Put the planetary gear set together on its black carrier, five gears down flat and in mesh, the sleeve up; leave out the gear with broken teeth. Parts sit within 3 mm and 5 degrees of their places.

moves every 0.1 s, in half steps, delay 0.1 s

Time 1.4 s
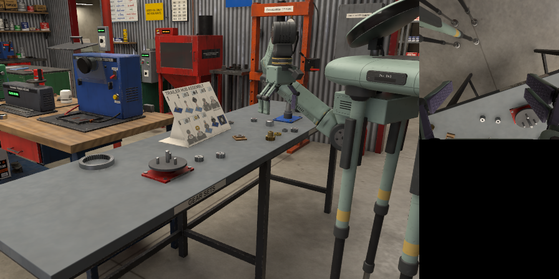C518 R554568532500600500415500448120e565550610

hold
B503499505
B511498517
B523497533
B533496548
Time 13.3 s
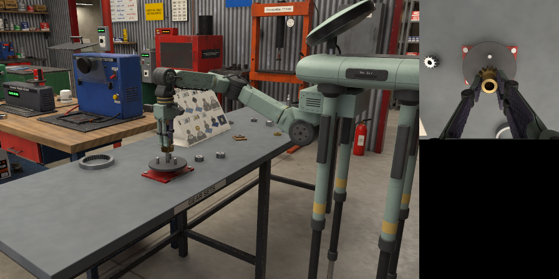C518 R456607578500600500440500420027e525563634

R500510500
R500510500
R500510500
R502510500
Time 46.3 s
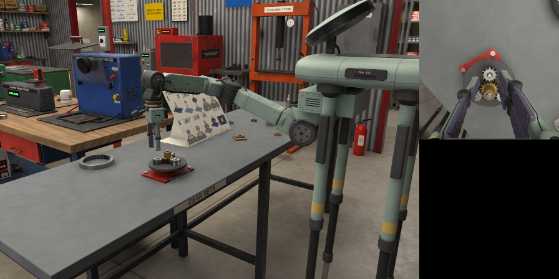C518 R445609572500600500460500592036e517565623

B504518500
B505522500
B505525500
B506529499
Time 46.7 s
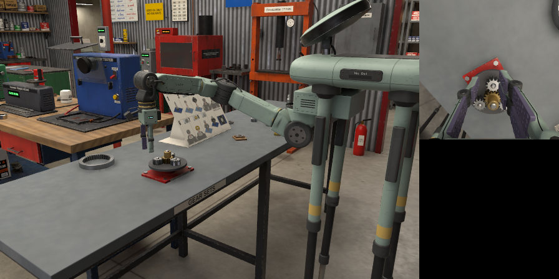C518 R438609566500600500460500592036e510565617

B506531499
B507534500
B508536500
B508539500
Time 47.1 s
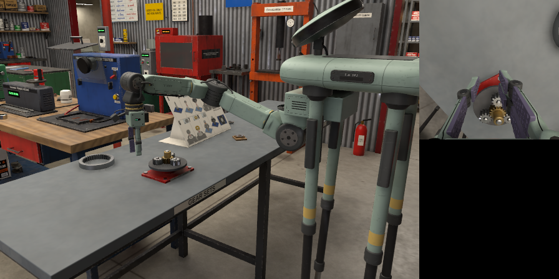C518 R429609558500600500460500592036e503565611

B508540499
B509542499
B509543500
B509544500
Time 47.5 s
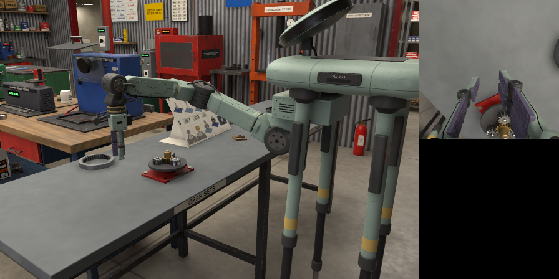C518 R414609545500600500460500592036e486565596

B510546500
B510545499
B510546499
B509545499
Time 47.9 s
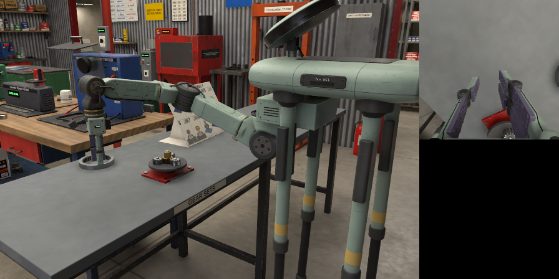C518 R400609534500600500460500592036e475565586

B509544500
B509543500
B509543500
B508540499
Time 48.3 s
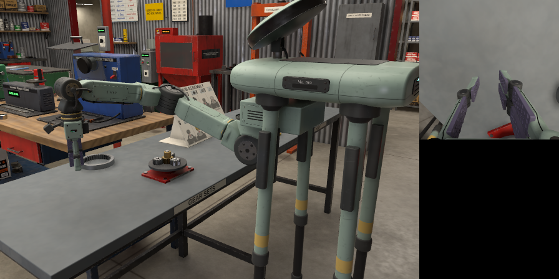C518 R384609520500600500460500592036e457565571

B508538500
B508537500
B507534500
B506531499
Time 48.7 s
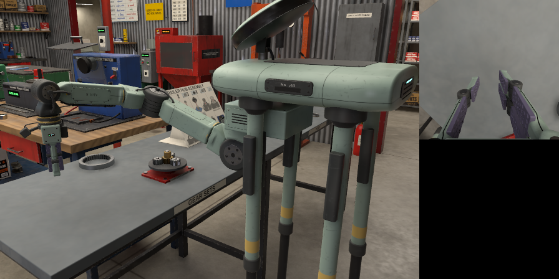C518 R372609510500600500460500592036e445565561

B506528499
B506526500
B505522500
B503517500
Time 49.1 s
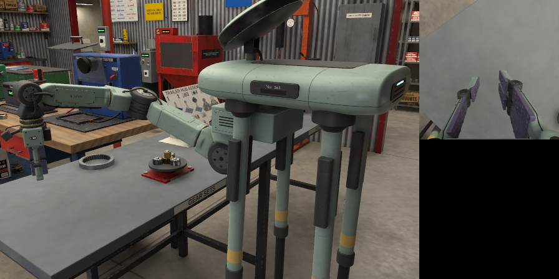C518 R364609503500600500461500592036e438565555

B503514500
B502511500
B501507500
hold
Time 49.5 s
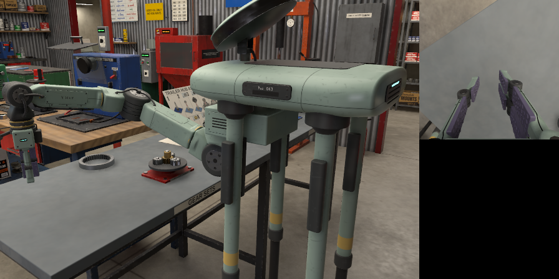C518 R360609500500600500461500592036e433565551

hold
hold
hold
hold
R501502516500506500500
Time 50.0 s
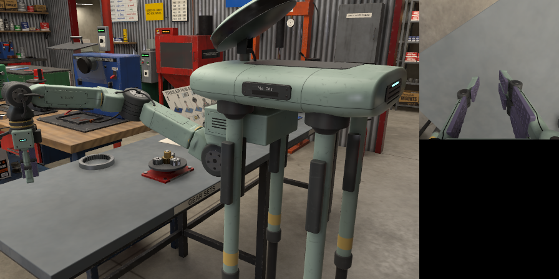C518 R360609500500600500461500592036e433565550

R502504538500516500500
R502506568500528500500
R503508592500538500500
R502508606500544500500
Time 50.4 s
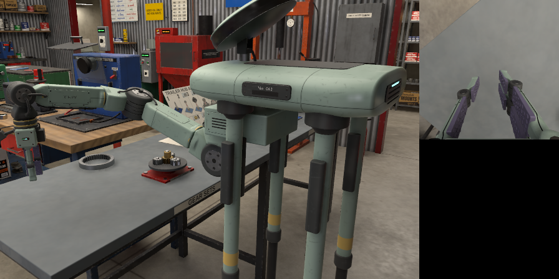C518 R360610510500600500475499597036e437565558

R502510610500546500500
R504510610500546500500
R505510612500548500500
R502510610500546500500
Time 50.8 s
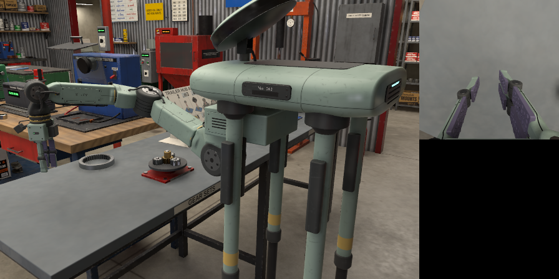C518 R361611530500600500504500600036e443565566

R502510610500546500500
R504510610500546500500
R505510614500548500500
R505510612500546500500
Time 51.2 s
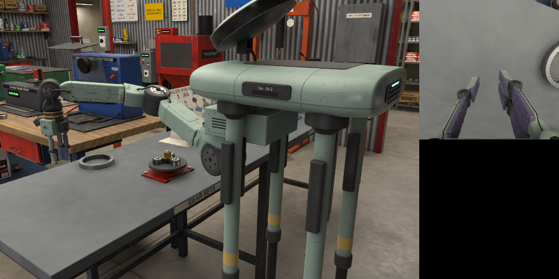C518 R362614554500600500538500592036e449566574

R502510610500546500500
R502510610502546500500
R504512608502546500500
R504520604502544500500
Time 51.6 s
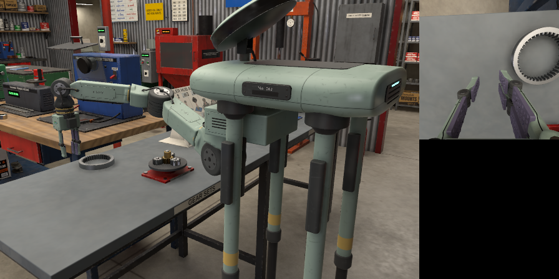C518 R362616577500600499567501574036e452569577

R503528588500536500500
R501534558500524500500
R500532528502512500500
R498520508
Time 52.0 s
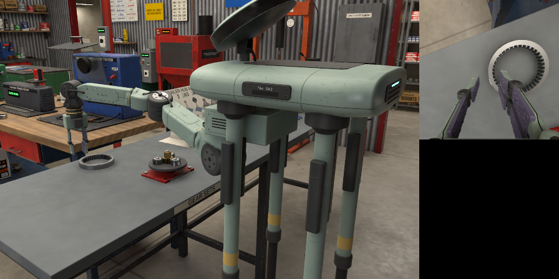C518 R363622596500600499585501553036e451574579

hold
R500500500
hold
hold
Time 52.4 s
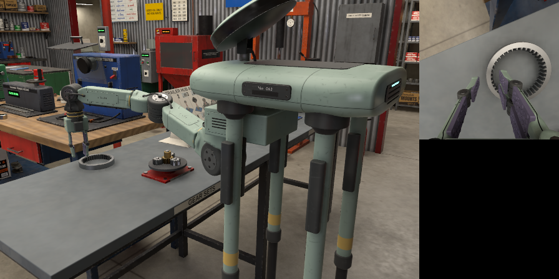C518 R363624597500600500585500552036e451574579

hold
R502514498500498500500
R504528498500496500500
R504534498500494500500
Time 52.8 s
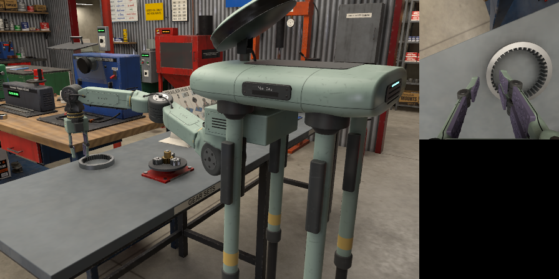C518 R364625597500600500585500553036e452574580

R502532498
R502532498
R502532500
R500528502
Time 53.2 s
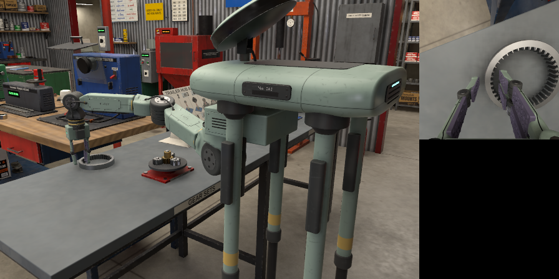C518 R364633596500600500583500555036e453578582

R500522500
R500514498
hold
hold
R500504500500500500490
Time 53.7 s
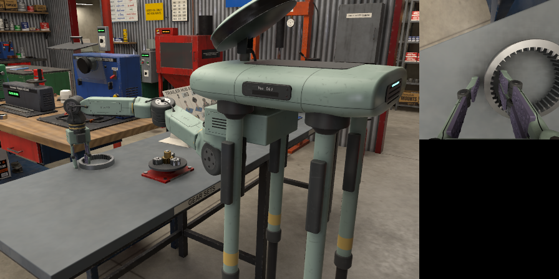C518 R364636597500600500583500555036e454579583

R500504500500500500490
R500504500500500500490
R498504500498500500490
R498504500500500500490
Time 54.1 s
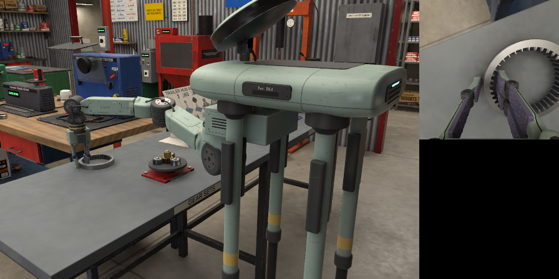C518 R364636597500600500583500555026e454579583

R498504498500500500477
R500502498
hold
R500500498498500502500
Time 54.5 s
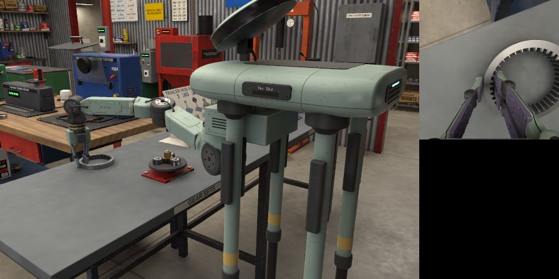C518 R364636597500600500583500555020e453579583

R500494500496500506500
R502484502491500513500
R506470504485500521500
R508458506482500527500
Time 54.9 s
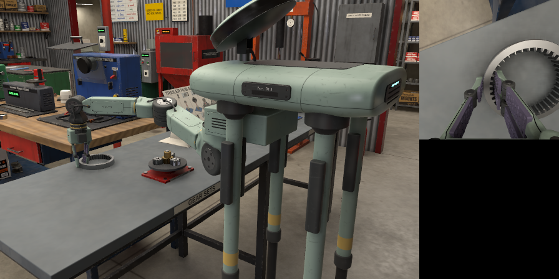C518 R364634597494600496583507555019e459579587

R512454507480500529500
R517454511480500529500
R519454513478500531500
R521456515478502531500
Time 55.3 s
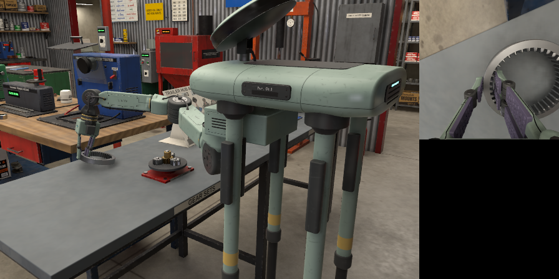C518 R367627598475596484579530553020e470579593

R523458515480500529500
R525462517480500529500
R525462519480500531500
R527466518480500529500
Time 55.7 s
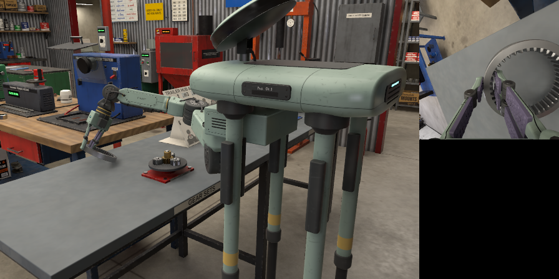C518 R372618602452582468568558545019e489587601

R527470518482500527500
R523476515485500521500
R517484511491500515500
R508490506494500508500
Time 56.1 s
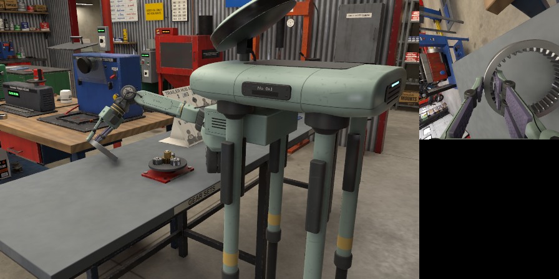C518 R376613605439568460557573538020e497594603

R504494504
hold
hold
R502490500
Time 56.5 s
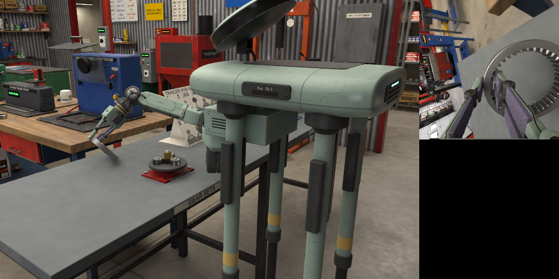C518 R377612606437565458554576536019e499596604

R502480500
R500460498
R500442498
R504424500
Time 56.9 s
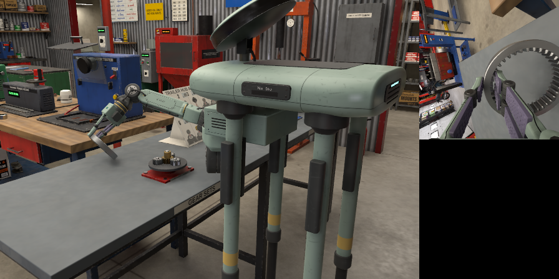C518 R377605605436565458554576535020e498593603

R510422499502498498500
R520434495502494500500
R529450486500490500500
R547466481500486500500
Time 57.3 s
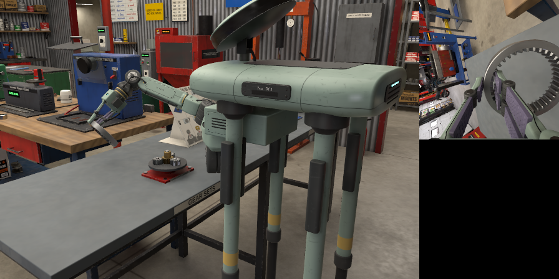C518 R380593605438565456553576537020e497586603

R565476474502480500500
R580486469502474498500
R590492465500470498500
R596496464500468498500
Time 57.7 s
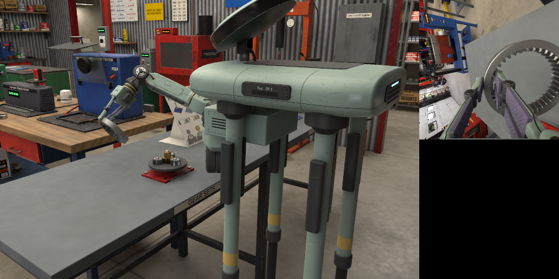C518 R394590599445565447547576545020e504586603

R596496466500468500500
R598496466500468498500
R598496466500468498500
R600498466502468498500
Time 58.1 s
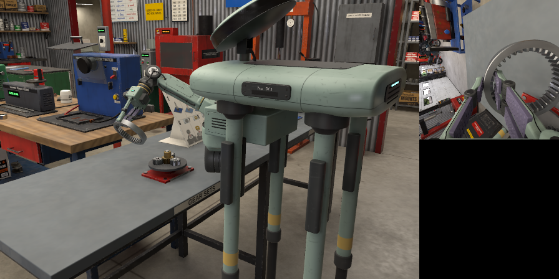C518 R417590590460565435534576555020e517592603

R600498468502468500500
R600496468502468500500
R596496470500470498500
R597496472500470498500e555490487
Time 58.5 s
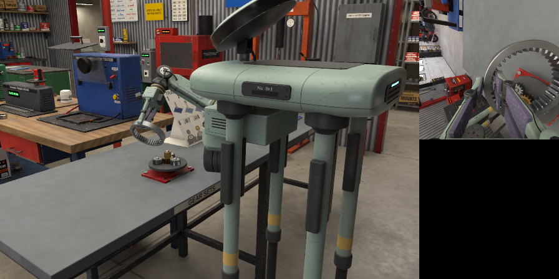C518 R438590583475565428521576561020e527596602

R591498477502470498500e559470483
R577500479504474498500e555462481
R559502483504480498500e545464481
R537506488506488498500e535468484
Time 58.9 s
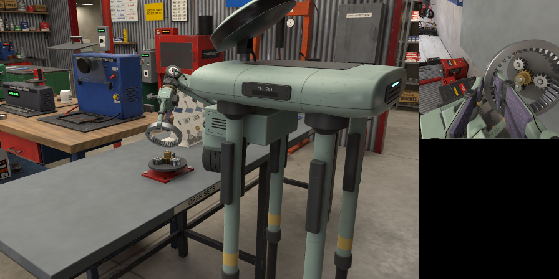C518 R454590579489565425510576565020e538590599

R520508491506494500500e521476489
Re512484493
R502500500
hold
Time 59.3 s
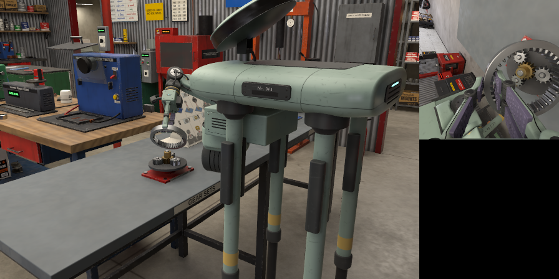C518 R456592577491567426508574566020e541587597

hold
R500496500504500498500
R500500498
R500506498506498498500
R500512498
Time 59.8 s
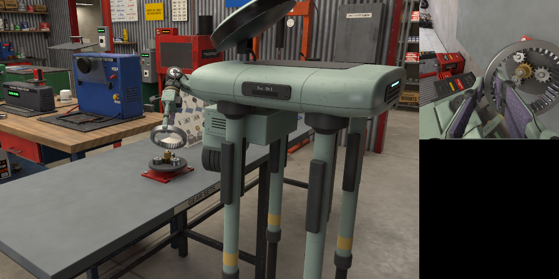C518 R456593577491568427509574567020e541587597

R500514500504500500500
R502516500
R502516502
R502516500
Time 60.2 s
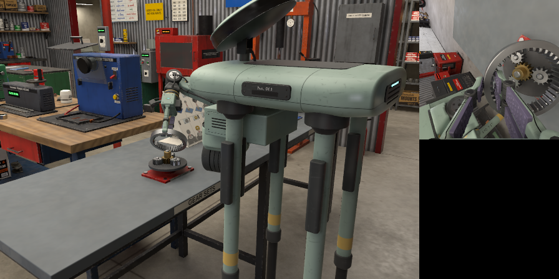C518 R456597577492569428509573568020e541589597

R500516500504500500500
R500514496508500500500
R499514490514500497500
R499516480524500497500
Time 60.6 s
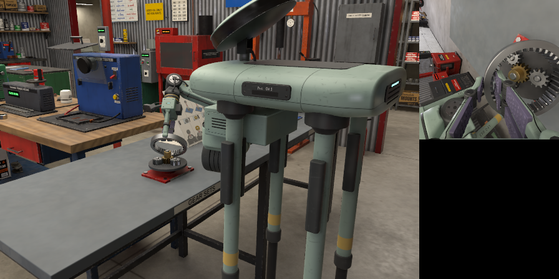C518 R456601576492570429509571570020e542591597

R498522474532500496500
R496526472536500496500
R496528472536500496500
R496528474536500496500
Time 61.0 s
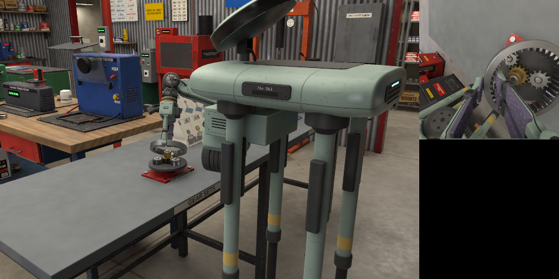C518 R455607570495586449511551585020e544583595

R499530476534500496500
R499528480530500496500
R499526484528500496500
R499520488522500497500
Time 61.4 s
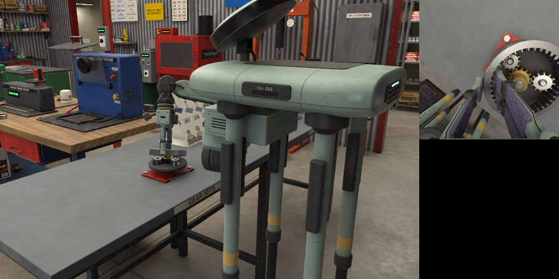C518 R455614565497596471512529595020e543576594

R500516492518500499500
R500514492516500499500
R500514494516500499500
R500516494518500497500
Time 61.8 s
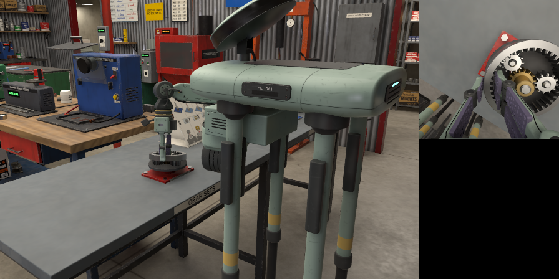C518 R454618564499599483512517598020e542573593

R500516496518500497500
R500516496516500499500
R500514496516500499500
R500514496514500497500
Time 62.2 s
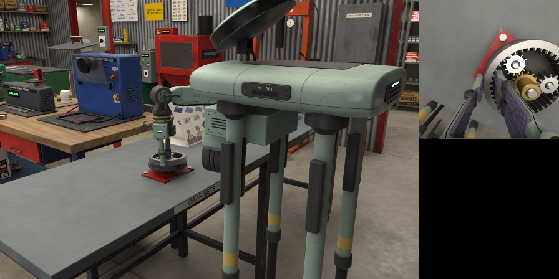C518 R454623563500600497512503599020e539567592

R500510498512500499500
R500504498
hold
R500502500502500500500
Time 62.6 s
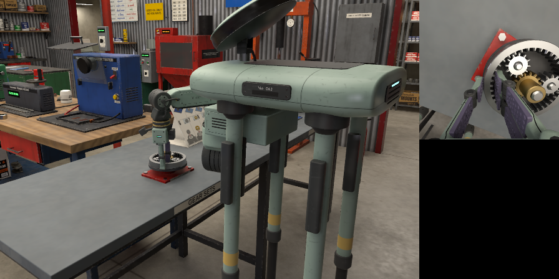C518 R454624562501600503512497599020e538566592

hold
R500496500
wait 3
R500500500500500500510
R500502500500500500506
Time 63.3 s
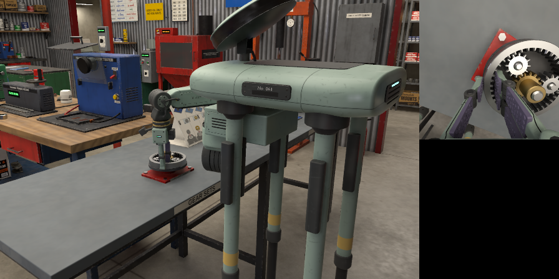C518 R454624562501600503512497599020e538566592

R502502498502500500500
R502502498
hold
hold
